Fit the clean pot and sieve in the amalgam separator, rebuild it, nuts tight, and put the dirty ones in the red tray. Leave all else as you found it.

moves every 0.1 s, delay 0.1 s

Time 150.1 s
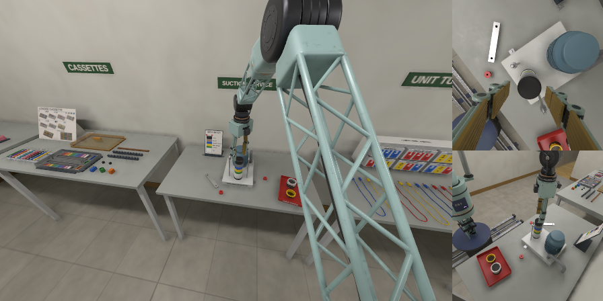C535 R520645445500600501578500562078e535494349

R451485487499502500496
R445497489
R446510493499501500486
R449522498
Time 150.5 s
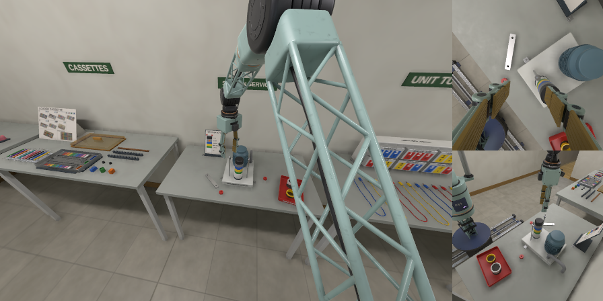C535 R501638440500600501579499561078e525490344

R455533503500501501486
R462541506500502501500
R470548507500502501491
R478553508
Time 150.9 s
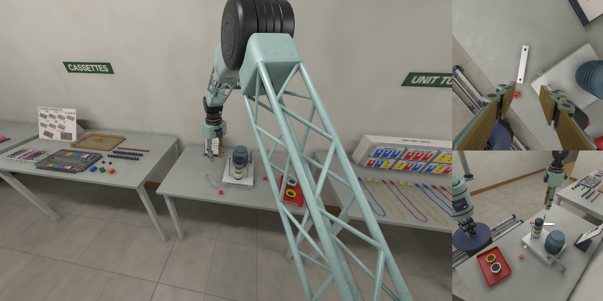C535 R482650441501600499581499559054e512500349

R485556507501501502500
R490557507
R494557505
R496555503502501501500
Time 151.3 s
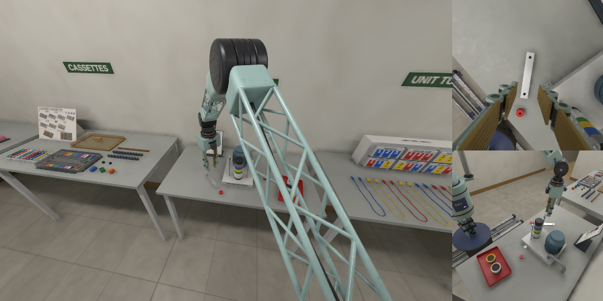C535 R474673444501600499582500558047e505515358

R499547501
R500535500
R501521500501500501500
hold
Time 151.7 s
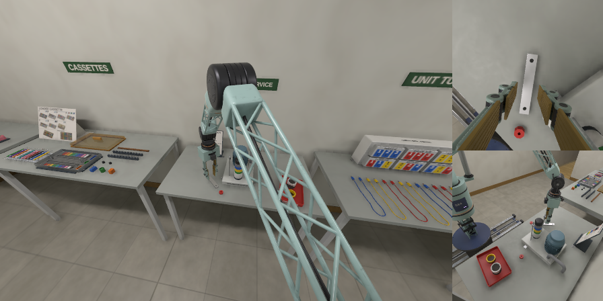C535 R473693444501600499582500557047e502527365

hold
R501499500
hold
hold
